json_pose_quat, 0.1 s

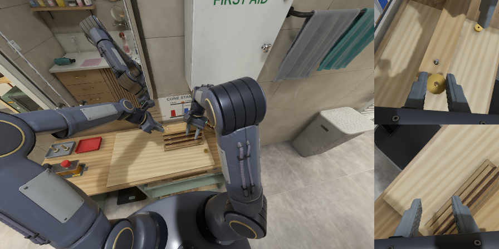R 426 -119 201, -22 21 -95, 67 74 0, 41. L 487 38 226, 15 -55 -82, -96 -27 0, 25. Base. Camera 49 -15 743, 63 -13 -76, -20 -98 0
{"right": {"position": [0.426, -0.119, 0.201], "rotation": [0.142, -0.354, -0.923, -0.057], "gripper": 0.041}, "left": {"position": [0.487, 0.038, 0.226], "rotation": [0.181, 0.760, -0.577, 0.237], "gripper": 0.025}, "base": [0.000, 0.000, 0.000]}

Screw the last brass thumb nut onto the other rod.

{"right": {"position": [0.418, -0.134, 0.185], "rotation": [0.119, -0.282, -0.951, -0.037]}, "left": {"position": [0.488, 0.032, 0.222], "rotation": [0.181, 0.761, -0.576, 0.238], "gripper": 0.017}}
